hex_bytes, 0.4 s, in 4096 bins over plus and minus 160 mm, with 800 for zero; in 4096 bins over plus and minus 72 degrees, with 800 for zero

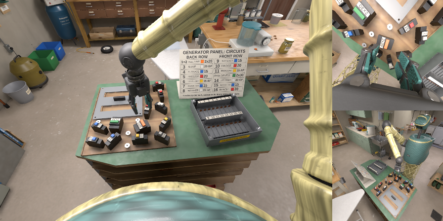R -109 483 463, 1 100 -1, 87 0 49, 54. Base. Head -1 48. Camera 1568, 0 74 67, 100 0 0

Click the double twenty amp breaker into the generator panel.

8017FCAA380080080084E800800800800800
